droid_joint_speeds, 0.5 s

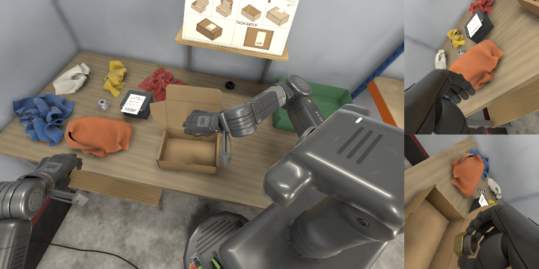R joints 98 28 -72 128 56 -93 40, 435 -26 191, 33 -23 -92, 67 74 5, 34, tips 14 19 125, 21 71 126, 4 66 125, -13 61 122, -27 63 109. L joints 80 80 -56 111 83 -66 -9, 500 382 172, 18 19 -97, -82 57 -4, 56, tips 15 -11 124, 21 -82 125, 4 -82 125, -12 -83 121, -28 -85 109. Torso joints 197. Base. Camera 135 191 734, 44 -35 -83, -55 -83 6

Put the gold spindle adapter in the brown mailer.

[-0.21, -0.14, -0.25, -0.10, -0.37, 0.22, -0.04, 0.80, 0.000, 0.000, 0.000, 0.000, 0.000, 0.000, 0.000, 0.000, 0.000, 0.000, 0.000, 0.000, 0.000, 0.000, 0.000, 0.00, 0.00, 0.00, 0.00, 0.00, 0.00, 0.00, 0.42, 0.000, 0.000, 0.000, 0.000, 0.000, 0.000, 0.000, 0.000, 0.000, 0.000, 0.000, 0.000, 0.000, 0.000, 0.000, 0.001, 0.000, 0.000, 0.000]
